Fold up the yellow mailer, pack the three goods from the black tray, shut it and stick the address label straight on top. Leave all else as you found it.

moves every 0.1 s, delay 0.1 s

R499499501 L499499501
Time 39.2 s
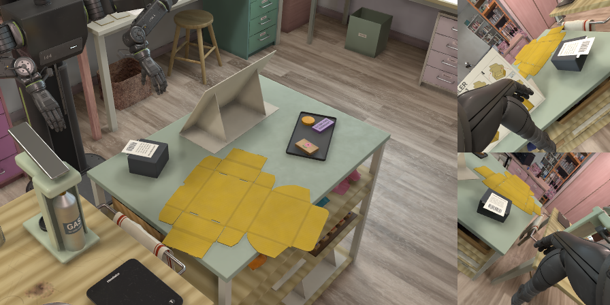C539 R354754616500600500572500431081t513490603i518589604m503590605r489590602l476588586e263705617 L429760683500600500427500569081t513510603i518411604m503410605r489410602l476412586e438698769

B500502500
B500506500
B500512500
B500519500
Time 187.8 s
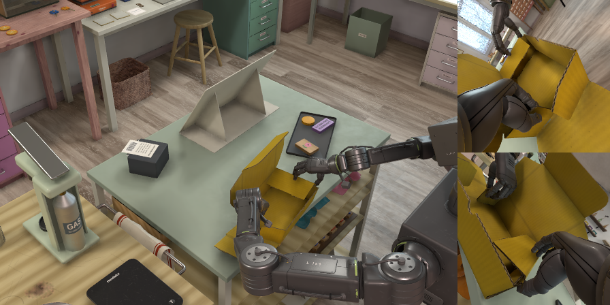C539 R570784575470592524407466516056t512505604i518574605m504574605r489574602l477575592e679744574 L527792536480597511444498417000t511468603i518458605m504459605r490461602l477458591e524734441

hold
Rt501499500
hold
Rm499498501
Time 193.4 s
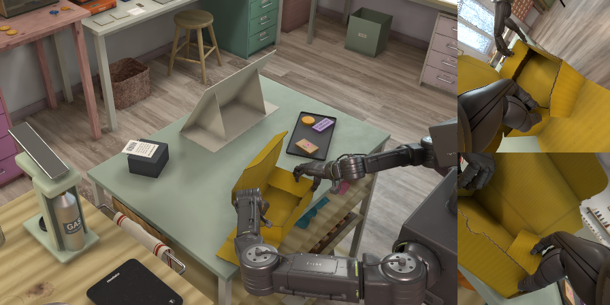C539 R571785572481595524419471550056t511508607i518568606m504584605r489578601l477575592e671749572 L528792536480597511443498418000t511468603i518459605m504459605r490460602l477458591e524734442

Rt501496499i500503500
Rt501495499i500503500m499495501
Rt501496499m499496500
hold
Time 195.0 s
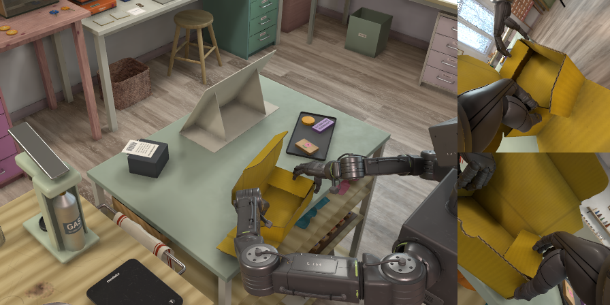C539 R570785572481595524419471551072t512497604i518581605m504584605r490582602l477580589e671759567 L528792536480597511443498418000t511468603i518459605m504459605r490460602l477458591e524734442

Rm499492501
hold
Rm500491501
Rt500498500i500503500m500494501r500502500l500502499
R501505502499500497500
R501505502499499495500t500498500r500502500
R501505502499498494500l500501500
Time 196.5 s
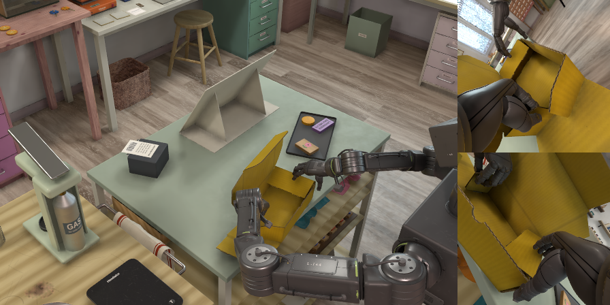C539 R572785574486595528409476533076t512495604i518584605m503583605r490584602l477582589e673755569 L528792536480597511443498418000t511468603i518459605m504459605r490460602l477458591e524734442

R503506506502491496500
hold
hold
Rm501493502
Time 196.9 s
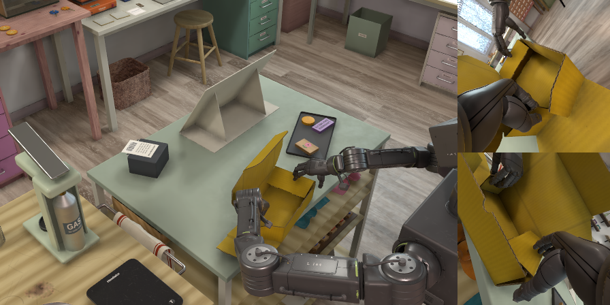C539 R573785575484594531405477521076t512495604i518584605m503584605r490584602l477581589e676753570 L528792536480597511443498418000t511468603i518459605m504459605r490460602l477458591e524734442

hold
hold
hold
R500506504498493499500t500504500i500494500m500494500r500496500l500496502
R501506507497487500500t500510500i500489501m500491500r500490500l500490502
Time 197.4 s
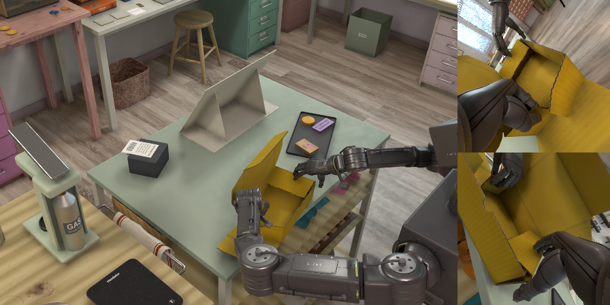C539 R573785575484594530405477520076t512495604i518584605m503584606r490584602l477581589e676753570 L528792536480597511443498418000t511468603i518459605m504459605r490460602l477458591e524734442

R501505509496484501500t500512500i500487500m500489500r500487500l500488502
R500504508496484502500t500511500i500487500m501487500r500488500l500489501
R499504507497488502500t500511500i500489500r500488500l499490500
R498504505498491502500t500511500i500488500m501487500r500488500l500496500
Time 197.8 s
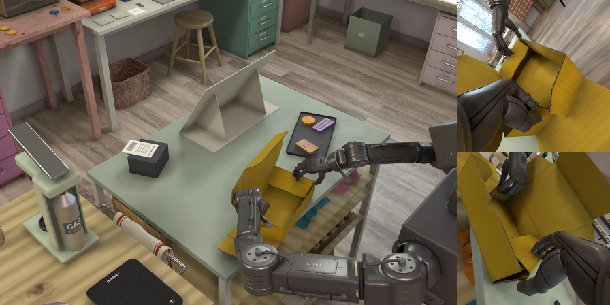C539 R572785577476594525403475504055t513508605i518571605m503579605r489572602l477567592e679750571 L528792536480597511443498418000t511468603i518459605m504459605r490460602l477458591e524734442

R498505504499494501500t500510500i500489500m501488500r500489500l500496500
R498505504499495501500t500497500i500495500m500488500r500495500
R498506504499496501500i500495500m500488500r500495500
R498506504499496501500i499494500m500488500r500495500
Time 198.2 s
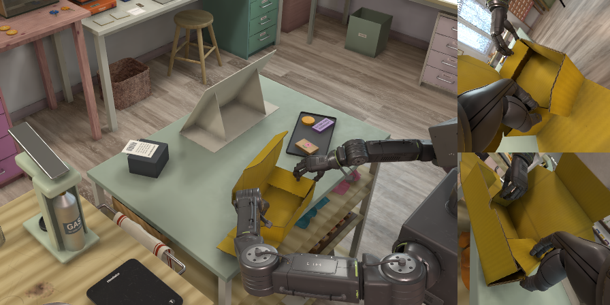C539 R571784578471593522404471497044t512512605i518566606m503572605r490565602l477562592e680748572 L528792536480597511443498418000t511468603i518459605m504459605r490460602l477458591e524734442

R498506504499496501500t501500500i499499500m500494500r500498500l500502500
R498506504499496501500t501515498i499493498m500497499r500498500
R497506503500496502500t502529493i500486496m500494498l500501500
R496506502501494502500t502529492i500485496m500493498
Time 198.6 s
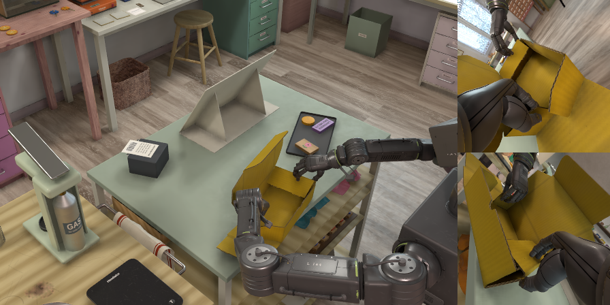C539 R570784578468592520405469492038t512515604i517563605m503569605r490562602l477563592e680747572 L528792536480597511443498418000t511468603i518459605m504459605r490460602l477458591e524734442

R495506501504492501500t503518496i500489498m500495500
R494507499505489500500t504510498m500495500r500495500l500497500
R493507498506485498500t503504500i499494500m500498501r500496500
R492508497506482496500t502501500i500497500
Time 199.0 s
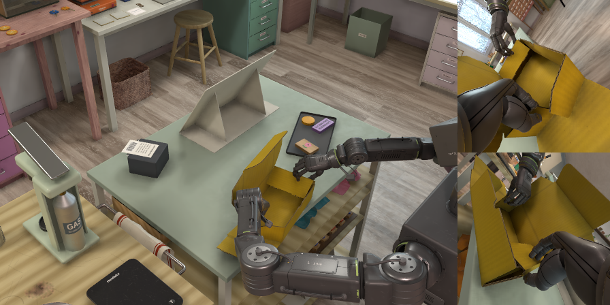C539 R569784578463591521407467482028t511522603i518558605m503565604r489560602l477562592e680747572 L528792536480597511444498418000t511468603i518458605m504459605r490460602l477458591e524734442

R492509498505480493500t502503500m500501500r500499501
R492509499503479492500t502506499i500496499m500497499r501498501l500496500
R493510500499480490500t502505500m500497500r501502502
R494510500496482489500i500497500
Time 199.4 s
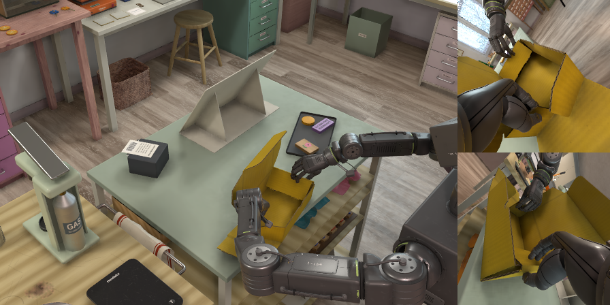C539 R568785578464591519412473462025t512521604i518555604m503564604r489557600l477559592e677743574 L528792536480597511444498417000t511468603i518458605m504459605r490460602l477458591e524734442

R495509500495486490500
R496508500495490493500r500501501
Rt502507499i500497500m500498500l500498500
Rt502505499i500498500
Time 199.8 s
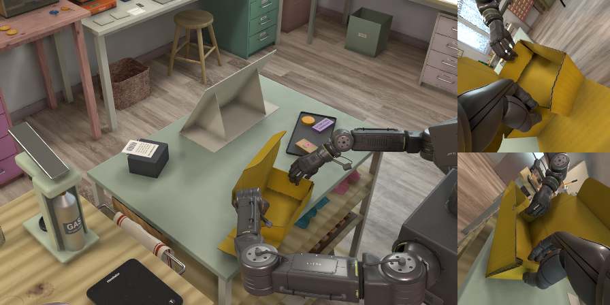C539 R567787578470595510416479450023t511521604i518553605m503562605r490562602l477557592e670743574 L528792536480597511444498417000t511468603i518458605m504459605r490461602l477458591e524734441

Rt502503499i500499500m500499500
Rt502502500i500501500
Rt502502500m500501500
Rt502501500
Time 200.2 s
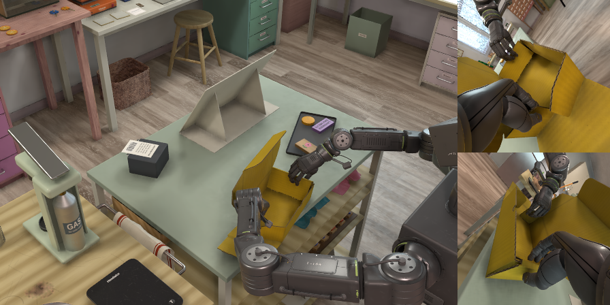C539 R567787578471595509417479449023t511521604i518553605m503560605r489561602l477556592e670744574 L528792536480597511444498417000t511468603i518458605m504459605r490461602l477458591e524734441

hold
R499503500500499499500t501501500
R497506501499494494500t500501500l500499500
R494509502497487489500t500499500r500501500l500501500
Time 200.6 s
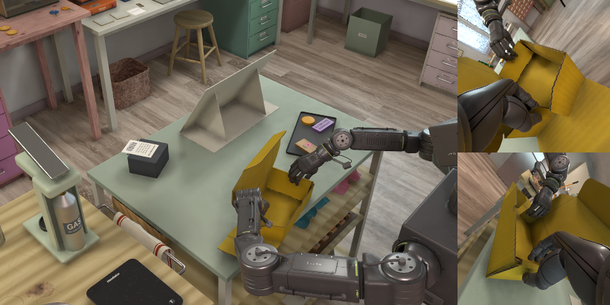C539 R567787578471595509417480448024t511520604i518554605m503561605r489561602l476556592e669744574 L528792536480597511444498417000t511468603i518458605m504459605r490461602l477458591e524734441

R492513502497481485500t500499500i500502500m500501500r500502500l500502500
R492517501497478482500t500498500i500503500m500502500r500503500l501504500
R494521499499477480500t500498500m500502500
R495527498500478479500m500501500r500499500l502507502
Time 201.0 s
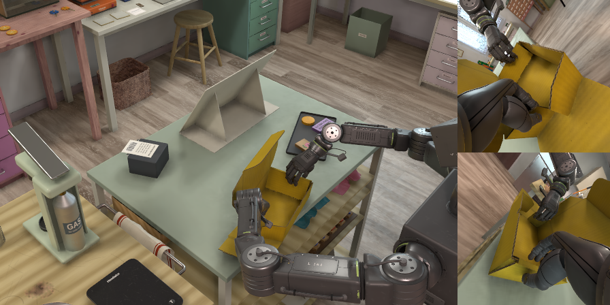C539 R565787578481598504425488434028t511519604i518556605m503563605r489564602l474552590e660743574 L528792536480597511444498417000t511468603i518458605m504459605r490461602l477458591e524734442

R495527499501479480500i500501500m500498500l502506501e446493488
R497518499503481484500m500498500e454490488
R499511498503487489500l501500500e468489492
R500506499503492494500t501500500l500499500e481491496
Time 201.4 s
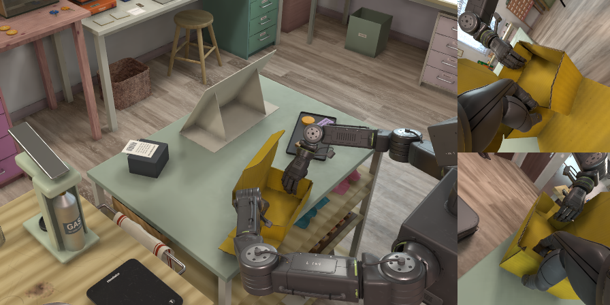C539 R565796578501600503441503419030t511517604i518558605m503561605r489562602l476561592e645742571 L528792536480597511444498417000t512468603i518458605m504459605r490461602l477458591e524734441

R500503500
Ri500499500
R500501500500500499500
hold
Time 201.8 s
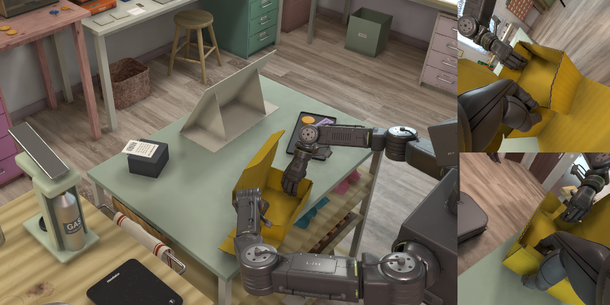C539 R565797577505600505445507417030t511517604i518558605m503561605r489562602l476560592e640740570 L528792536480597511444498417000t511468603i518458605m504459605r490461602l477458591e524734441

hold
Ri500499500
Rt501503500i500501500m500498500r500497500l501497500
R501500501502499500500t501505500m500495500r500495500l501494500
R502500502503499501500t501505500r500495500
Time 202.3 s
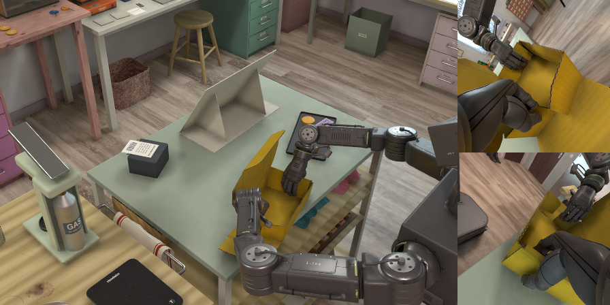C539 R565797578505600505445507417029t512518604i518558605m503560605r489561602l477559592e640739570 L528792536480597511444498417000t511468603i518458605m504459605r490461602l477458591e524734441

R503500503t501501500m501500500r500494500l500498500e503494503
R503500503t501512497i500494499m500498499e502493503
R502500503501500500500t503524492i499488497m500495498r500496499
Rt504532486i499482494m500491497r501494498l500499500
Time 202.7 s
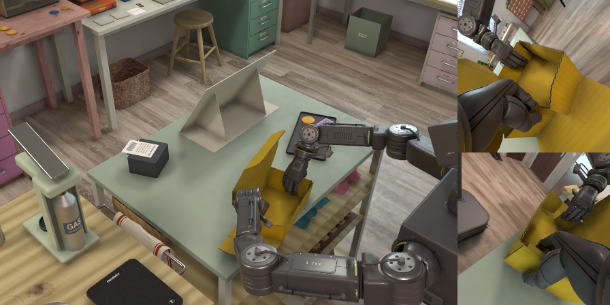C539 R565797578504600507446508416021t513523604i518556605m503558605r489557603l477555592e641738571 L528792536480597511444498417000t511468603i518458605m504459605r490461602l477458591e524733441

Ri499486495r501494498
Rt502522490i500487495m500493498l500497500
Ri500486495
Ri500485495m500494499l500497500
Rt502522489m501494498l500497500
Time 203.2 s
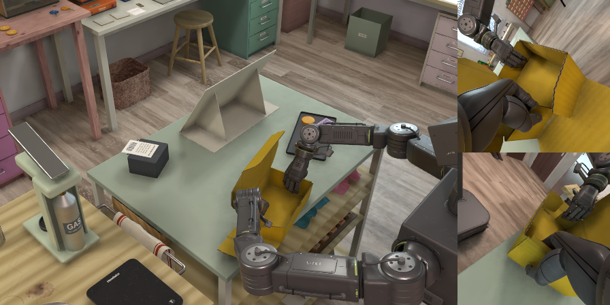C539 R566797579505600507446509416005t514533602i518549604m503551603r490553601l477553592e641737571 L527792536480597511444498417000t512468603i518458605m504459605r490462601l477458591e524733441

R499500499t502523488i498485494m501493498l500496500
Rt502524488i498485494l501497499
Rm500493498l501496499
Rt502525488
hold
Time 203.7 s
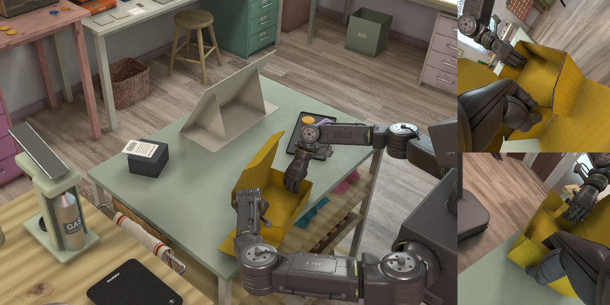C539 R566797579505600507446509416004t514532602i518548604m504550604r490552601l477551592e641737571 L527792536480597511444498417000t512468603i518458605m504459605r490462601l477458591e524733441

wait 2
L500507498
R500500499 L500505498
R503500495500503500500 L500504498
R506499490500505500500
R509499486500508500500
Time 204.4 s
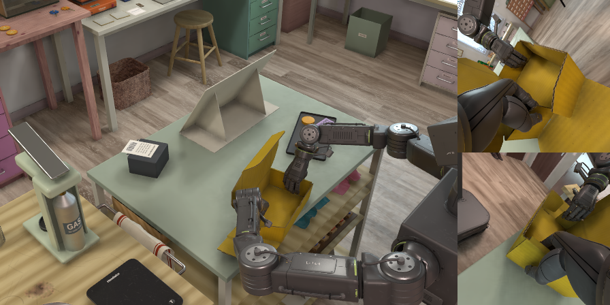C539 R566797579505600507445509417004t513532603i518548604m504550604r490552601l477551592e642737571 L527792536480598510444497417000t512468603i518458605m504459605r490461601l477458591e524733441

R510499483500509500500
R510500483500509500500t501525487m500493496l502497499
R510500482500509500500
R509499482500509501500
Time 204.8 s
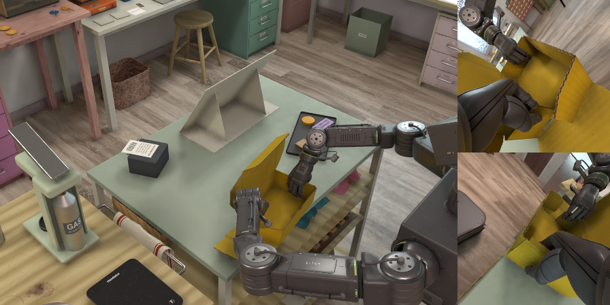C539 R569797574506600507438509422004t513532603i518548604m503550604r490552601l477551592e648737573 L527792536480598510444497417000t512468603i518458605m504459605r490461601l477458591e524733441

R509499483500509501500l501498499 L500505499
R507500487 L500507499
R504500491499504500500 L500509499
R502501495l501499500
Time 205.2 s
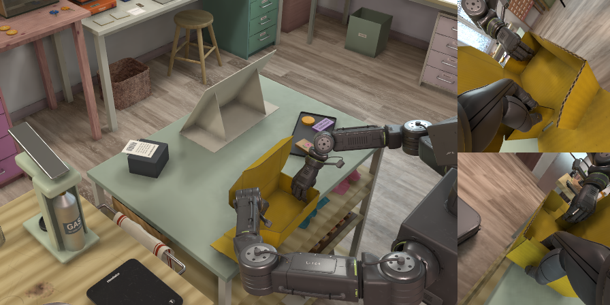C539 R572797569506600507432509428004t513532603i518548604m503550604r490552601l477551592e654737575 L527792536480598510444497417000t512468603i518458605m504459605r490461601l477458591e524733441

R500501497 L500509498
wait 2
Rt501522490i499488495
Rt500518492i499491496m501495497r499500500
R499503499501500499500t499514494i499492497m501495498l500499500
R499504499503500498500t499512495i499493497m500496498r500501501
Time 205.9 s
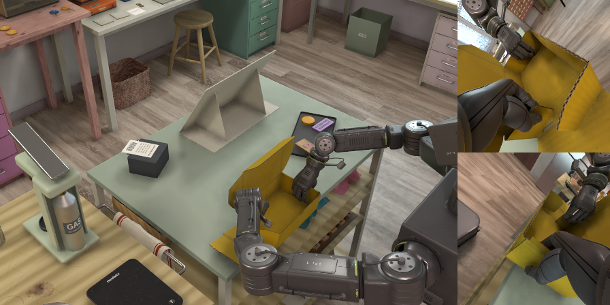C539 R572797568506600506431508428004t513532603i518548604m504550604r490552601l478551592e655737575 L527792536480597511444498417000t512468603i518458605m504459605r490461601l477458591e524734441

R499506499504500497500t499511496
R499507499504500497500t499510497i499495498m500497499
Rt499509497r500499500
Rt499509497i500497499m500498499l500499499
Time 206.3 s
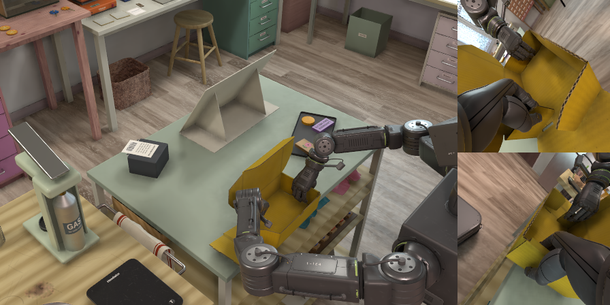C539 R572798568508599509431513429005t512530603i517547604m503549603r490553602l478550592e654737575 L527792536480597511444498417000t512468603i518458605m504459605r490461601l477458591e524734441

Rt499510497m500499500
Ri500498500r500499500
Rl499501500
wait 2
R500503501495500503500t501513495i500496498m500498499r500499500
R501503502491499506500
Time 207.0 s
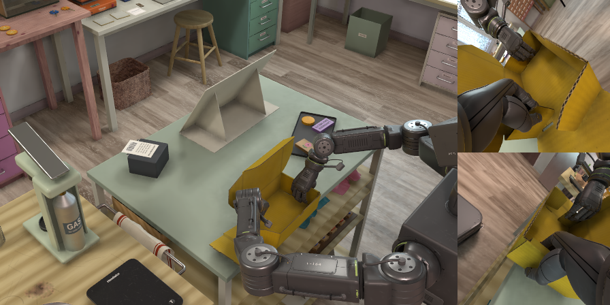C539 R572798568509599510431513429006t512530603i517548604m503549603r490551602l477550591e654737575 L527792536480597511444498417000t512468603i518458605m504459605r490461601l477458591e524734441

R501502502487499510500t501514495i500495498m500497499r500498500
R502502502486499511500
R501502502487499510500i500495499e510512498
R501503502490500508500t501513496r500498499
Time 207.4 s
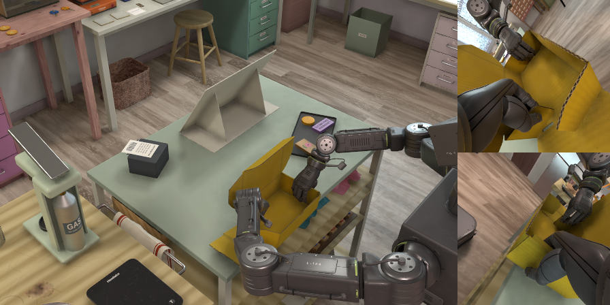C539 R572798568500600499431500428005t512531603i518548604m503549603r490550602l476551591e657740575 L527792536480597511444498417000t512468603i518458605m504459605r490461601l477458591e524734441

R500505501493500506500r500497499l501499500
R500507500
hold
R500507500499500500500t501512496r500498499
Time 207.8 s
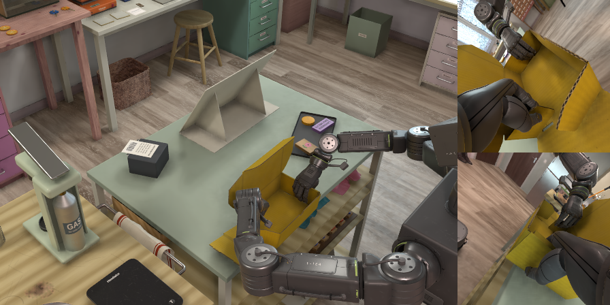C539 R572798568493599491431489428005t512531603i518547604m503549604r490550602l477552592e659742574 L527792536480597511444498417000t512468603i518458605m504459605r490461601l477458591e524734441

Rl500498500
hold
R500506500
hold
Rl500498499
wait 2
R500509500
R500511500
R500513500l500499500
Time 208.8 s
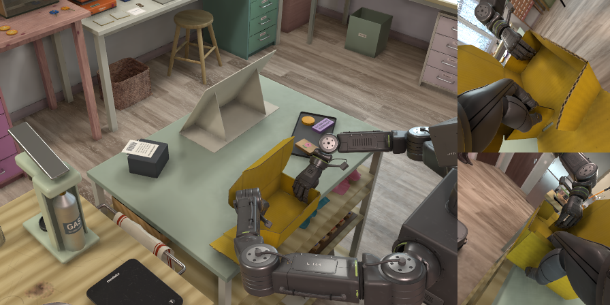C539 R572798568493599491432488428005t512531603i518547604m503549603r489550602l476551591e659742574 L527792536480597511444498417000t512468603i518458605m504459605r490461601l477458591e524734441

R500515500t502514495i499494498m500498500l501499500
R500516500
R500516500
hold
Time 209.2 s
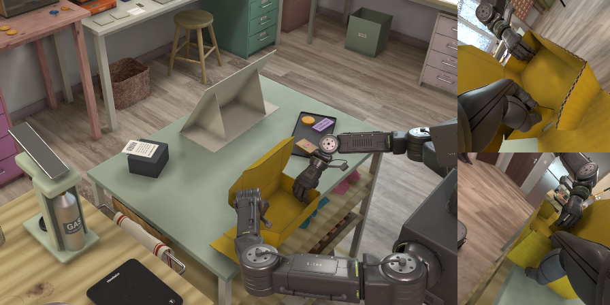C539 R572799568492599491432488428005t512531603i517547604m503549604r489550602l477552592e659743574 L527792536480597511444498417000t511468603i518458605m504459605r490461602l477458591e524734442

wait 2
R501511500498500499500t502512496i500496498m500499500r500499500
R501507500t502510497i500497499
R500503501497500500500t502508498i500498499m501500500
R500500501t501507498l501500500
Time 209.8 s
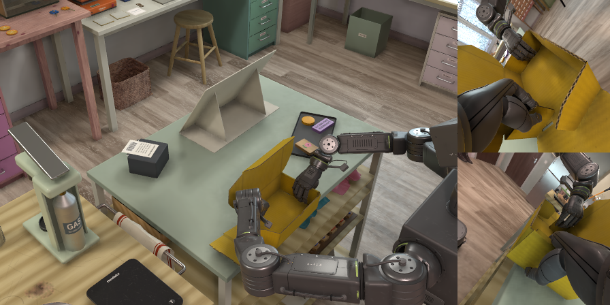C539 R572799568492599491432488428005t512530603i517547604m503549604r489550602l477551592e659743574 L527792536480597511444498417000t511468603i518458605m504459605r490461602l477458591e524734442

R501499501495501503500i500498499
R501499501493501504500t501506498i500499500
R501500501493501505500m499500500l499500500
R501501502493501505500l499500500
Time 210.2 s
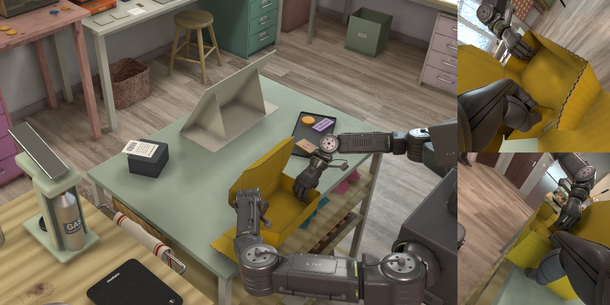C539 R572798568490599488433485428007t512529604i517547604m504549604r489550602l478552592e659744574 L527792536480597511444498417000t512468603i518458605m504459605r490461601l477458591e524734441

R501504502r501500500l499500500
R501507502t501508498i500499499
R501510501
R501512501r499500500
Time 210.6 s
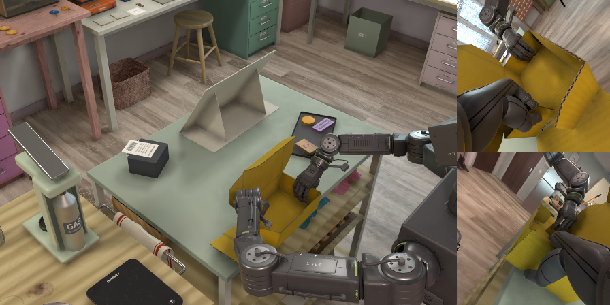C539 R572798568487598484433479428010t512526604i517548605m503549604r490550602l476554592e660745573 L527792536480597511444498417000t511468603i518458605m504459605r490460602l477458591e524734441

R501515502r499501500
R501516502i500500501l501499500
R501516502i500499500r500499500
R501516502
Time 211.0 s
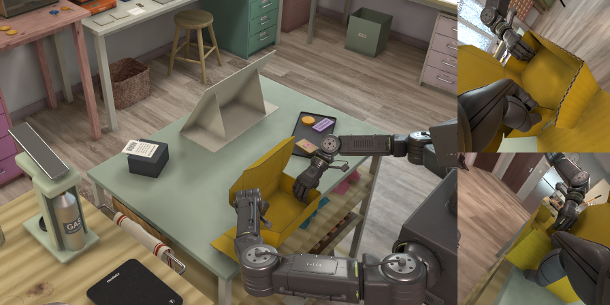C539 R572799568486598485434480428010t512526604i517548604m503549604r489551602l476554592e660746573 L527792536480597511444498418000t511468603i518458605m504459605r490460602l477458591e524734442

R502516501
Rl500499500
Rr500499500
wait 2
R502513502t500504499e499503499
R501511501497501499500t501500500i500501500r500501500l501500500
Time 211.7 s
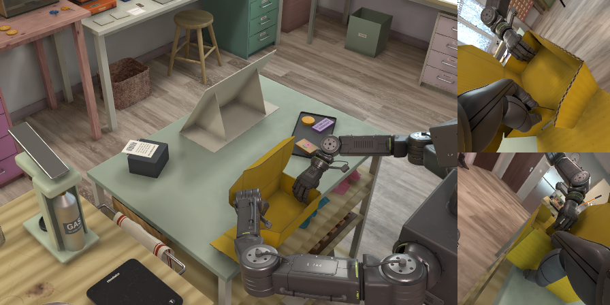C539 R572799568486598486434480428010t513526604i517548604m503549604r489550602l476554592e660746573 L527792536480597511444498418000t511468603i518458605m504459605r490460602l477458591e524734442

R501508501t500499500m500501500l500501500
R501505501498501498500t500499500i500502500m500502500r500502500l500502500
R501502502499501498500t500498500i500503500m500503500r500503500l500503500
R500499502500501497500t500498500i500504500m500504500r500504500l500503500
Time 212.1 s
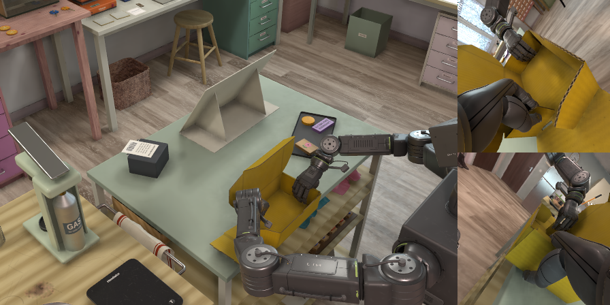C539 R571799568486598485433480428014t512524604i517549604m503551604r489551602l476555592e660745573 L527792536480597511444498417000t511468603i518458605m504459605r490460602l477458591e524734442

R499496502504501494500t500495500i500507501m500507501r500508500l500505500
R498494501507501491500t500497500i500507501l500506500
R497493500509501490500l501505500
R497493500508501492500i500503500m500502500l501501500 L499509498
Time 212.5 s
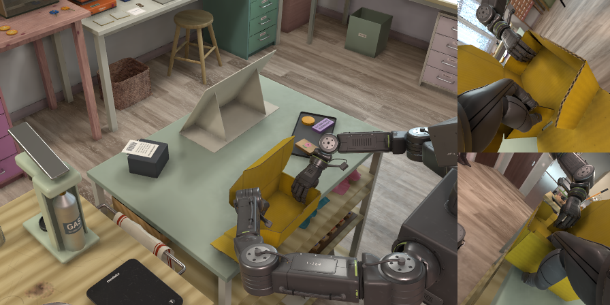C539 R571798569493599490432488428025t512520604i517557605m503558605r489559602l476561592e659743574 L528792536480597511444498417000t511468603i518458605m504459605r490461602l477458591e524734441

R498496500506500495500i500501500
R499498500503500497500
hold
hold
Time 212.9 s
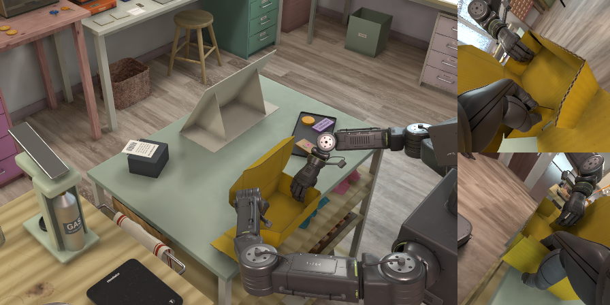C539 R571797569498600496431496428027t512520604i517559605m503560605r489560603l477561592e657740575 L528792536480597511444498417000t511468603i518458605m504459605r490461602l477458591e524734441

Rm501499500
hold
Rr500499499
hold
Rm500498499
R499501499
Rr501499500
Rm499498500
Rr500499500
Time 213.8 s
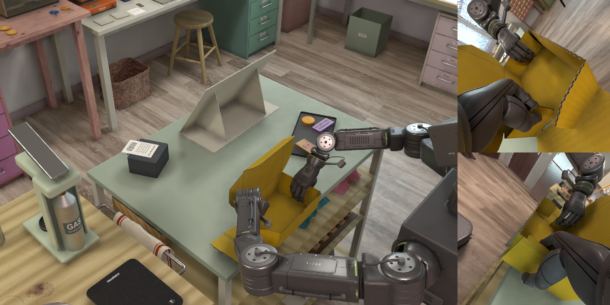C539 R571797569499600496431497428026t512520604i517559605m504559605r489559602l477561592e656740575 L528792536480597511444498417000t511468603i518458605m504459605r490461602l477458591e524734441

hold
hold
R502501498504500501500t500504500i500495500m500499500r500496500l500495500
R504502496508499502500m501500500
R506502495510499502500t500504500i500495500r500498500l500495500
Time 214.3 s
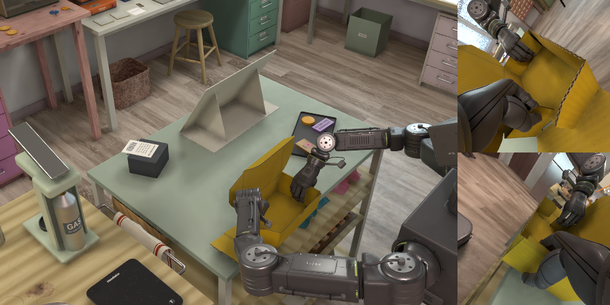C539 R571797568498600498431498428023t512521604i517557605m503558605r489558602l476559592e656740575 L528792536480597511444498417000t511468603i518458605m504459605r490461602l477458591e524734441

R507501495509498502500t500504500i501500500r500502500l501494500
R506501497507498502500i500501500l500494500
Rt500504500l500494500
Rt500504500m499500500l500499500
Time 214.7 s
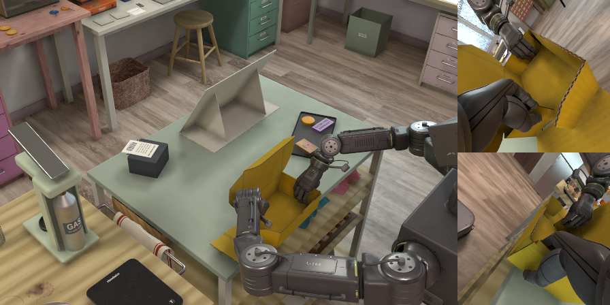C539 R573797567496600508432503427019t512525604i518556606m504558605r489558602l476553592e660738575 L528792536480597511444498417000t511468603i518458605m504459605r490460602l477458591e524734441

Rt501504499i500496499m499498499r500499500
Rt502516494i500489497m500495498r500498500 L499508498
Rt504527487i499483494m500492497r500496499l501499499
R499500500t504529485i499483493m500492497r500496499 L499506498
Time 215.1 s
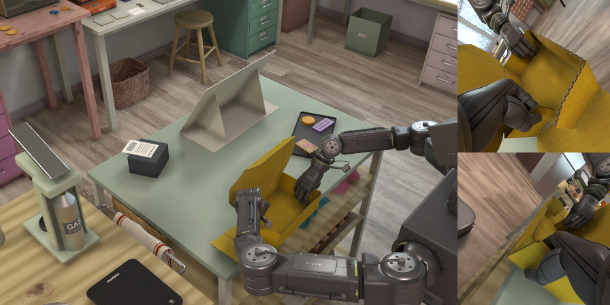C539 R573797568496600509433504426011t513530603i518552605m503555604r489558602l476553592e660738576 L528792536480597511444498417000t511468603i518458605m504459605r490460602l477458591e524734441

R498499501500499500500t503525487i499487495m500494498r500496499l501497499 L500505498
R496498503500497500500t503523488i500486495l501498500
R495498506500496500500t503523488m501495499r500498500
R495498506t503524488i500484494r500498500l500499500
